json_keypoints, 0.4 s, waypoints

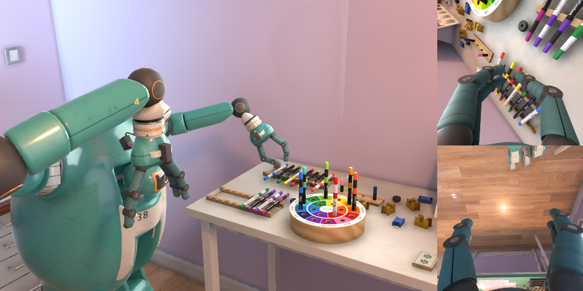R 303 -189 334, 0 0 -100, 18 98 0, 126, tips 0 -75 146, 12 74 147, -12 74 147. L 257 648 117, 64 0 -77, -74 -25 -62, 16, tips 0 17 145, 12 -17 147, -12 -16 146. Base. Camera 829 -924 764, -44 84 -33, 89 45 -5
{"right": {"points": [302.9, -188.5, 454.2, 289.7, -260.8, 334.5, 315.6, -117.1, 333.9], "thumb": [0.0, -74.9, 145.6], "index": [11.5, 73.6, 146.7], "middle": [-11.5, 73.6, 146.7]}, "left": {"points": [179.9, 648.2, 209.3, 243.4, 643.5, 106.0, 270.5, 652.6, 128.6], "thumb": [0.0, 17.3, 145.4], "index": [11.5, -16.7, 146.7], "middle": [-11.5, -15.8, 146.5]}, "base": [0.0, 0.0, 0.000]}

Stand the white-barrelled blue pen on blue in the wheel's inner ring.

{"right": {"points": [302.8, -188.3, 454.4, 289.5, -260.9, 334.9, 315.2, -117.1, 333.8]}, "left": {"points": [103.3, 685.8, 156.9, 151.6, 696.9, 46.0, 183.2, 691.2, 65.6], "thumb": [0.0, 18.0, 145.3], "index": [11.5, -17.6, 146.7], "middle": [-11.5, -15.9, 146.4]}, "base": [-0.1, 0.0, 0.000]}
